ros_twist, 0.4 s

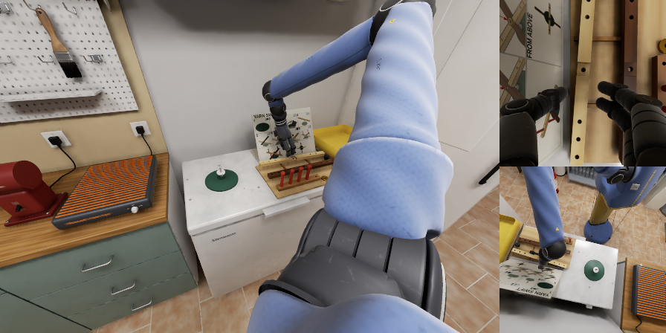R 514 -855 100, -16 -28 -95, -86 52 -1, 48, tips 0 -37 177, 15 34 178, -15 34 178. Base. Head -49 35. Camera 113 -75 588, 54 -61 -58, -75 -66 0

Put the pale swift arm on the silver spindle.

twist: {linear: {x: -0.003, y: -0.006, z: -0.038}, angular: {x: 0.01, y: 0.02, z: -0.02}}
gripper: {position: 0.032}
thumb: {thumb_x: 0.000, thumb_y: 0.026, thumb_z: -0.007}
index: {index_x: 0.000, index_y: -0.020, index_z: -0.005}
middle: {middle_x: 0.000, middle_y: -0.020, middle_z: -0.005}
cmd_vel: {linear: {x: 0.000, y: 0.000}, angular: {z: 0.000}}
head: {pan: 0.00, tilt: 0.00}
